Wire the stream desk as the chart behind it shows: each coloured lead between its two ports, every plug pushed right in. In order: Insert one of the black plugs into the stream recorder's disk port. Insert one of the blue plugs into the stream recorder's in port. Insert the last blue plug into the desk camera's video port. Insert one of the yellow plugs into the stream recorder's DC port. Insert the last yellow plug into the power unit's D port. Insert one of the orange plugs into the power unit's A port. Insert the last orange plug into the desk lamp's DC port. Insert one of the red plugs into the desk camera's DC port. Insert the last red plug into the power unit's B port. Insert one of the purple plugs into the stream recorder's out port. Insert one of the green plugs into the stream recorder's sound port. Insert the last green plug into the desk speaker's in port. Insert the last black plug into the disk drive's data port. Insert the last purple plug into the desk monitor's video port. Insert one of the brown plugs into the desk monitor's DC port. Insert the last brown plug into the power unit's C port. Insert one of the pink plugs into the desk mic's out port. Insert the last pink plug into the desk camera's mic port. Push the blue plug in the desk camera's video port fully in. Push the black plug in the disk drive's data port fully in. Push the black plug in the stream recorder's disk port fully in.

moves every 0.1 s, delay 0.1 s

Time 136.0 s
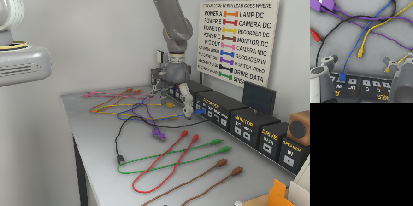C520 R519590490499600501448498586133t500420676i530624657m500576678r470624657e475444447

R499508500t500509500m500489500
R500507500t500507500m500489500
R500506500t500506500m500489500
R500506500t500506500m500489500
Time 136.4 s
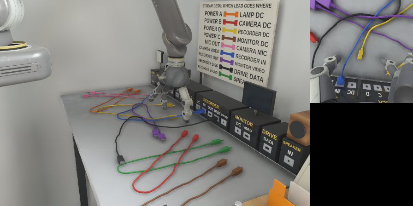C520 R518594490499600501448498586113t500428677i530624657m500564678r470624657e476445447

R499506499t500507499m500489500
R497506498t500508499m500488500
R495505498t500509500m500488500
R492503497t500510500m500488500
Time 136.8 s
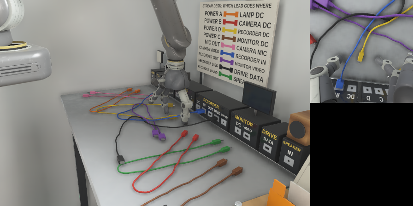C520 R518596489500600501448499586091t500436676i530624657m500550678r470624657e476447448

R492503495t500511500m500488500
R493503495t500511500m500488500
R494503496t500510500m500488500
Rt500511500m500488500
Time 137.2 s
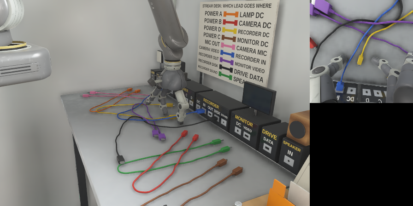C520 R515596488500600501448499585070t500445676i530624657m500538678r470624657e475445448

Rt500505500m500495500
Rt500505500m500495500
Rt500505500m500495500
hold
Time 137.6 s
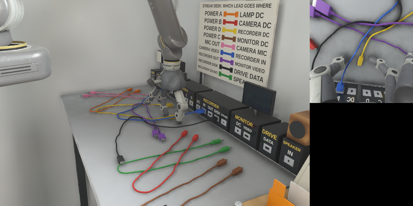C520 R515596487500600501448499586060t500449676i530624657m500533678r470624657e475445448

Rt500505500m500495500
Rt500505500m500495500
Rt500505500
Rt500505500m500496500
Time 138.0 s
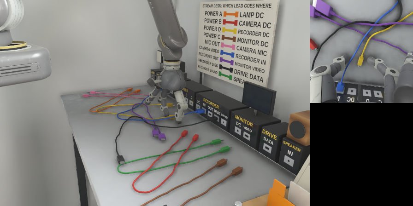C520 R515596487500600501448499586052t500451676i530624657m500527678r470624657e475445448

Rt500501500m500496500
Rm500496500
Rm500496500
Rm500496500
Rm500496500
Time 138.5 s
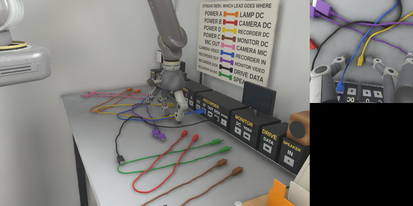C520 R515596487500600501448499586047t500451676i530624657m500522678r470624657e475445448

Rm500496500
Rm500496500
Rm500496500
Rm500496500
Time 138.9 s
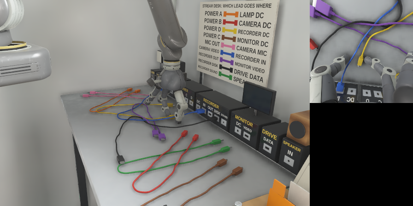C520 R515596487500600501448499586043t500451676i530624657m500518678r470624657e475445448

Rm500496500
R500500500500500500500m500496500
Rm500496500
Rm500496500
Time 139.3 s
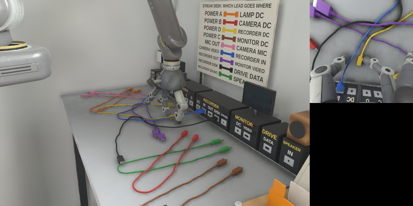C520 R515596487500600500448500586038t500452676i530624657m500513678r470624657e475445449

Rm500496500
Rm500496500
Rt500499500m500496500
Rt500513500m500526500
